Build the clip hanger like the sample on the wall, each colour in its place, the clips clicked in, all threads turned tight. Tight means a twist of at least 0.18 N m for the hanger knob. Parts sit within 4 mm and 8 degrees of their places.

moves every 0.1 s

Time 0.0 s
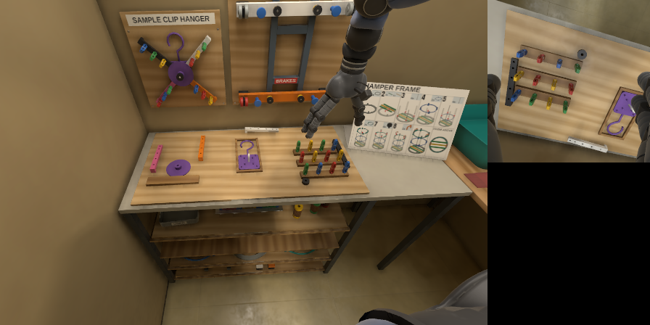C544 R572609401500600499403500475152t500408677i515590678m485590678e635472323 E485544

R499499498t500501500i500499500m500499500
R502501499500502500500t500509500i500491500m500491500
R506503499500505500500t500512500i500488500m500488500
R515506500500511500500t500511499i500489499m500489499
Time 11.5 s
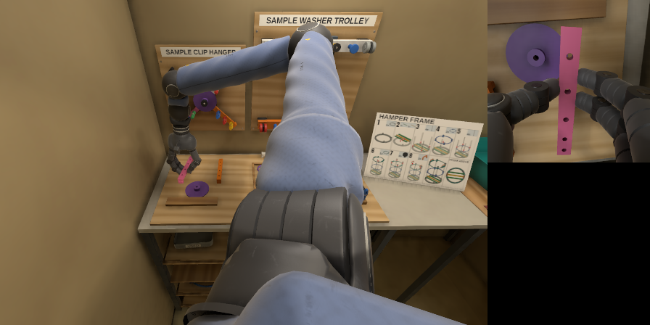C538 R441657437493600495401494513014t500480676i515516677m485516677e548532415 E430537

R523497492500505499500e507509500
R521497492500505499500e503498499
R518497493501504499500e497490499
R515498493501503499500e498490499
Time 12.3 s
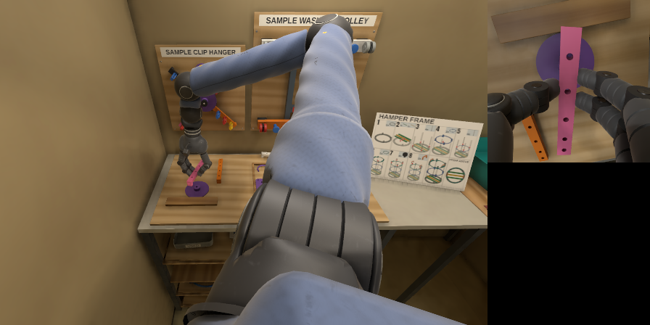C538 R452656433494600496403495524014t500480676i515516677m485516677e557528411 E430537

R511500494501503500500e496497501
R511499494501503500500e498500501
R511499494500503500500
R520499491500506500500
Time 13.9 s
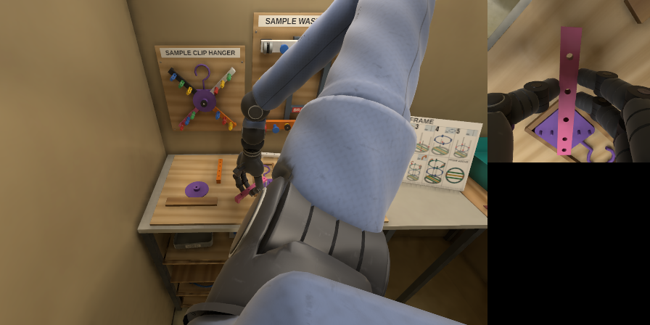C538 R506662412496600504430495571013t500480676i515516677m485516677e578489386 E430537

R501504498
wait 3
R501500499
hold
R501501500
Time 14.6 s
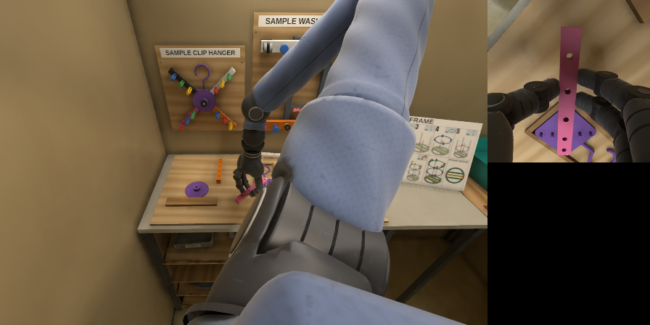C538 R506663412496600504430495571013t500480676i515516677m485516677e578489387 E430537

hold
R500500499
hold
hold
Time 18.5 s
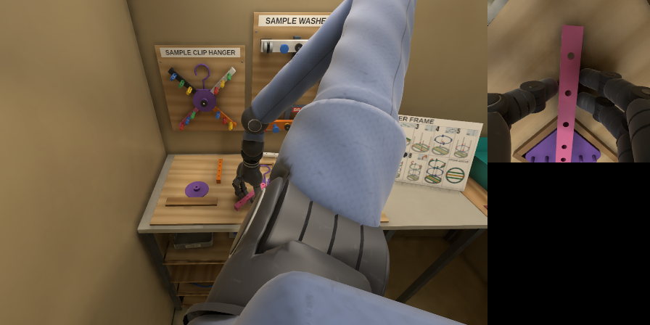C538 R506674413495600503430495571021t500476676i515520678m485519677e576498393 E430537

Rt500498501m500505501
Rt500499501i500502500
hold
Rm500501500
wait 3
R500498498
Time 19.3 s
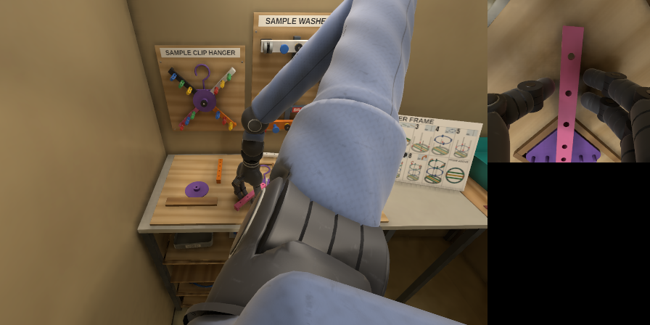C538 R505674413495600503430495571030t500472677i515526678m485526678e576498393 E430537

R500493498
R501486499
R500479500
R497475504500497500500
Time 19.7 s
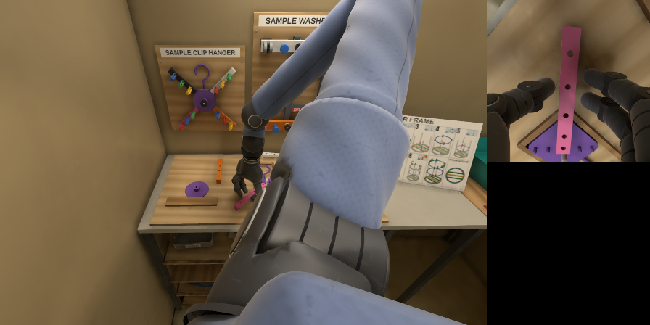C538 R506670413495600503430495571030t500472677i515526678m485526678e577494390 E430537

R492473509500494500500
R487475518500490500500
R480481525499485501500
R474488533499480501500
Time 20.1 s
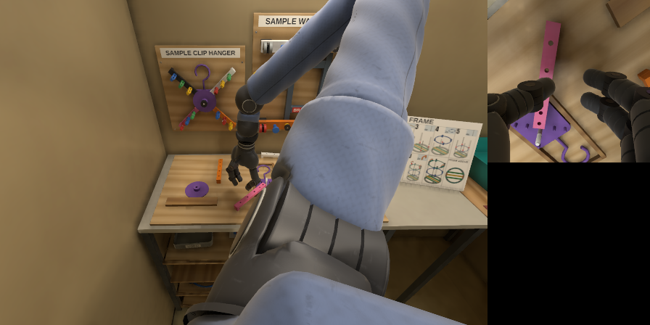C538 R500659421494600501420495560030t500472677i515526678m485526678e577490388 E430537

R469494540499477501500
R467498543499475501500e468535533
R466500543499474501500
R469503539499476500500
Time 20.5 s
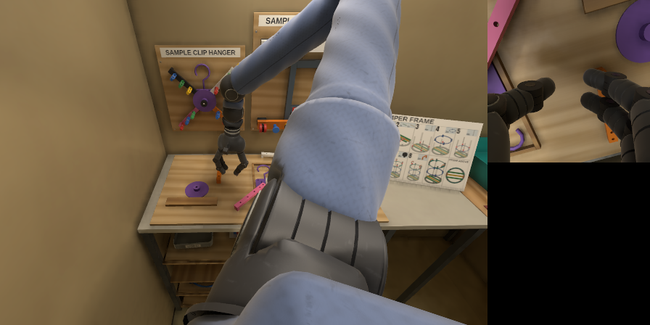C538 R486657439494600496404495527030t500472677i515526678m485526678e567498397 E430537

R473507533500480500500
R479510526500484501500
R486511519500488501500
R491510511501493500500
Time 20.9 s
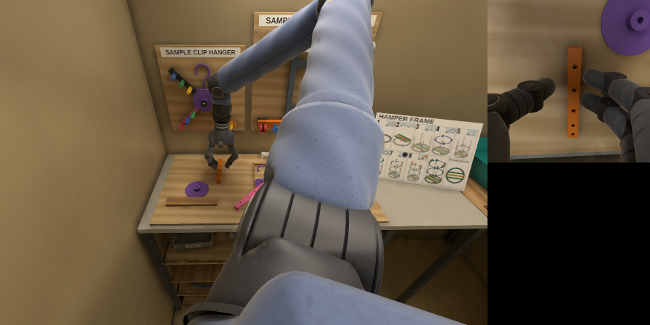C538 R476662451494600492400495502030t500472677i515526678m485526678e560508404 E430537

R496509504501497500500
R498506500
R500502499
hold
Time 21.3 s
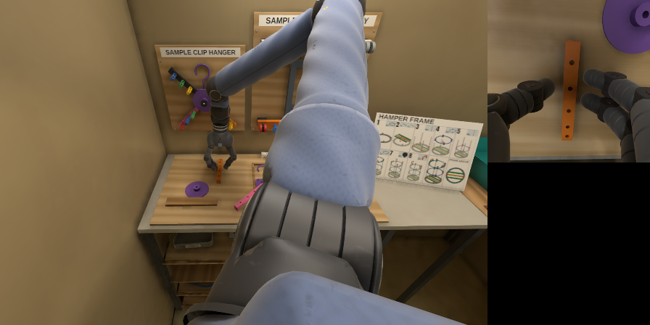C538 R475665453495600492400495500030t500472677i515526678m485526678e558512406 E430537

R500499498
hold
hold
hold
R500498498
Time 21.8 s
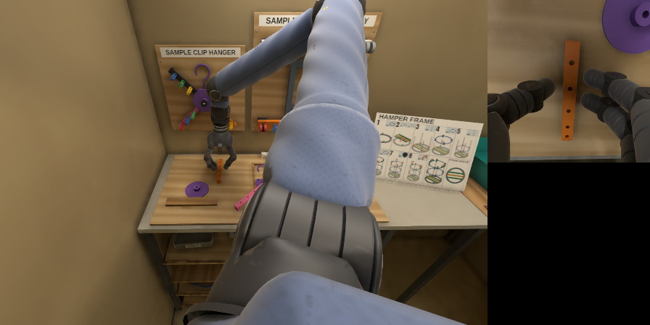C538 R475665453495600493400495500030t500472677i515526678m485526678e558512406 E430537

hold
hold
hold
R499506501501499500500
R498513503
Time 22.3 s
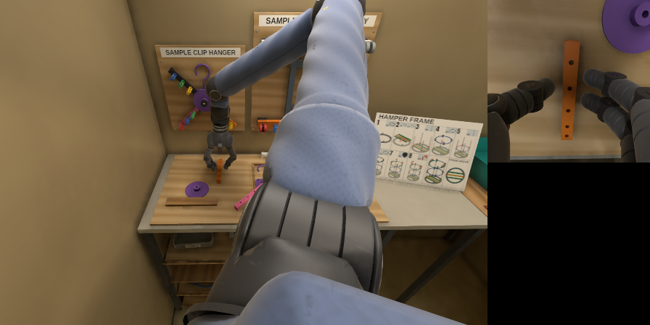C538 R475665453495600493400495499030t500473677i515526678m485526678e558513407 E430537

R498520506500499500500
R498522507t500505500i500496500m500496500
R499517505i500495500m500495500e489541514
R500509501t500506500
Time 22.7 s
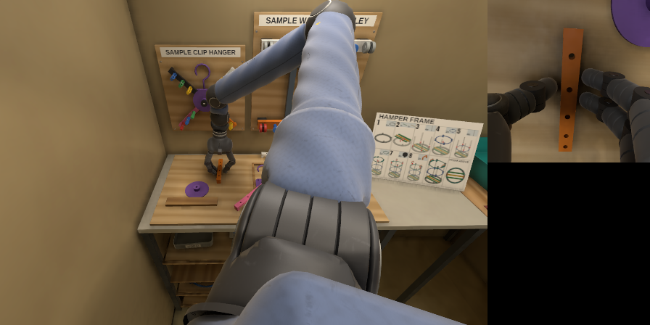C538 R474674456495600492400495499024t500476677i515523678m485523678e556521409 E430537

R499502499t500506500i500495500m500495500
Rt500505500i500495500m500495500
Rt500502500i500495500m500495500
Rt500505498i500497499m500497499
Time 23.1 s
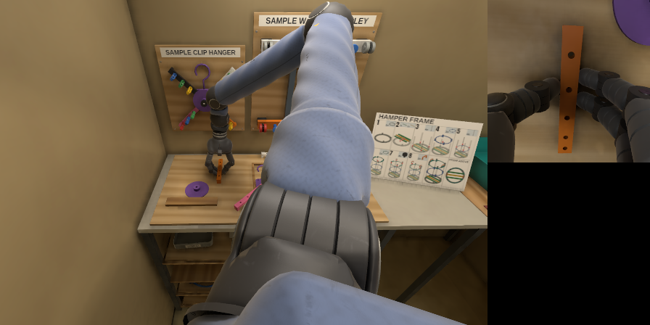C538 R474675457495600493400495499017t500480677i515519679m485519679e556521410 E430537

Rt500514494i500491496m500491496
Rt500523489i500485493m500485493
R500497497t500524489i500483493m500483493
R500493496i500483493m500483493
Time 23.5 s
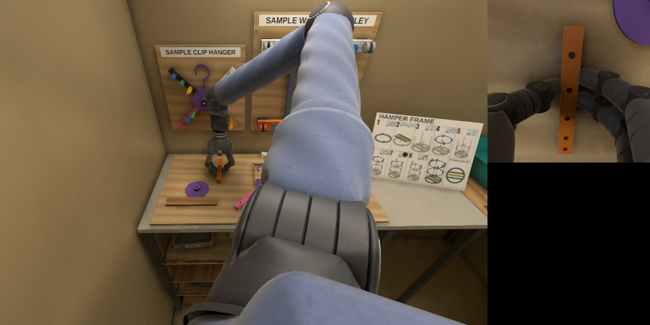C538 R474675456495600493400495499014t500482676i515518677m485518677e556521410 E430537

R501485495
R501478494
R502471492500499500500
R506467490500498500500
